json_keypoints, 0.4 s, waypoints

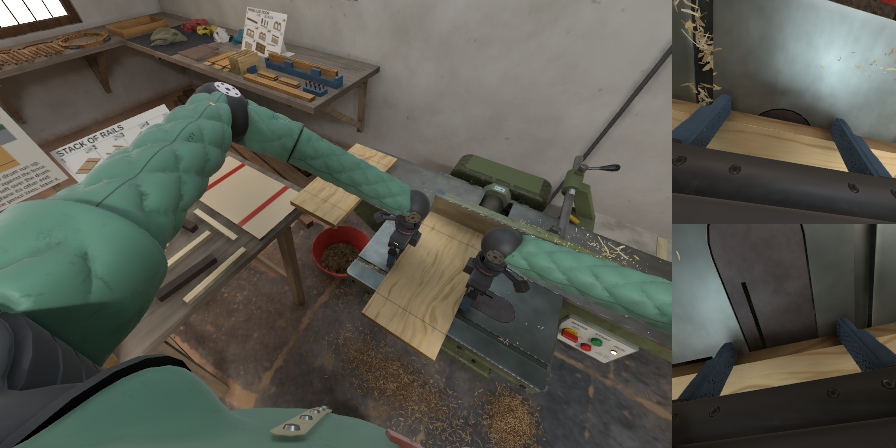R 607 -250 851, -1 -1 -100, -94 34 1, 110. L 685 -34 851, 0 0 -100, 94 -34 0, 110. Base. Head 16 49. Camera 137 17 1581, 63 18 -76, 27 -96 0
{"right": {"points": [608.4, -248.7, 970.9, 668.2, -272.1, 850.5, 546.0, -227.9, 851.3]}, "left": {"points": [684.6, -34.1, 970.9, 746.0, -55.6, 851.0, 623.9, -11.5, 850.8]}, "base": [0.0, 0.0, 0.000], "head": [0.278, 0.851]}

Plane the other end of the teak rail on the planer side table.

{"right": {"points": [624.0, -210.0, 971.3, 684.9, -231.4, 851.1, 562.8, -187.8, 851.5]}, "left": {"points": [696.9, -4.5, 971.4, 758.0, -26.8, 851.4, 635.8, 17.5, 851.4]}, "base": [0.0, -0.1, -0.001], "head": [0.275, 0.849]}
